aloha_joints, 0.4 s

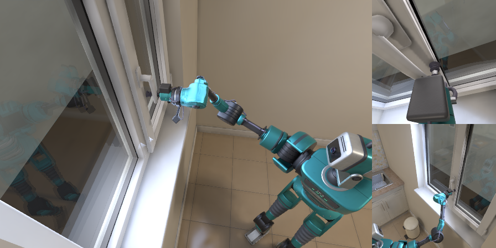R joints 139 65 -59 68 -154 72 -149, 481 -585 1422, 67 -74 -6, -74 -66 -12, 40. Torso joints 436. Camera 706 -7 1964, -36 -54 -77, -81 58 -3
[2.429, 1.134, -1.021, 1.186, -2.680, 1.256, -2.599, 1.00, 0.436]

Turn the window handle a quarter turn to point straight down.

[2.409, 1.089, -1.047, 1.209, -2.735, 1.279, -2.540, 1.00, 0.435]
